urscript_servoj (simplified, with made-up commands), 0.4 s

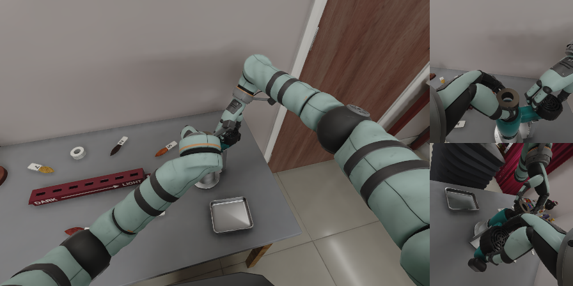R joints 73 30 -56 41 144 -112 -64, 555 -138 157, -1 1 -100, -53 85 1, 51, tips 13 7 105, 17 71 105, 3 70 105. L joints 43 3 -44 103 26 -121 150, 502 -49 207, 43 -45 -78, -73 -69 0, 39, tips 13 -12 105, 18 -64 105, 3 -63 105. Torso joints 279. Base. Camera 119 -14 643, 64 -11 -76, -16 -99 1
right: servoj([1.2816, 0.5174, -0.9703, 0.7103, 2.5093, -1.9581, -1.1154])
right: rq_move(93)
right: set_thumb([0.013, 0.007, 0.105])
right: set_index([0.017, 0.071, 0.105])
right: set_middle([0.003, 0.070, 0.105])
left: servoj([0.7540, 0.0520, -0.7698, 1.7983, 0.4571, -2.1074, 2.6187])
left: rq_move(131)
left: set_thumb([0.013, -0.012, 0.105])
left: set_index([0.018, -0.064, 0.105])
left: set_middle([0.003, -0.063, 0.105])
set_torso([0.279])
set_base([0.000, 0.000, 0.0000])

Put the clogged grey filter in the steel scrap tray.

right: servoj([1.2803, 0.5139, -0.9722, 0.7059, 2.5031, -1.9551, -1.1200])
right: rq_move(141)
right: set_thumb([0.013, 0.032, 0.101])
right: set_index([0.017, 0.055, 0.103])
right: set_middle([0.003, 0.062, 0.104])
left: servoj([0.6946, 0.0384, -0.8393, 1.9311, 0.4841, -2.1806, 2.6159])
left: rq_move(177)
left: set_thumb([0.014, -0.031, 0.101])
left: set_index([0.017, -0.051, 0.103])
left: set_middle([0.003, -0.056, 0.104])
set_base([0.000, 0.000, -0.0001])
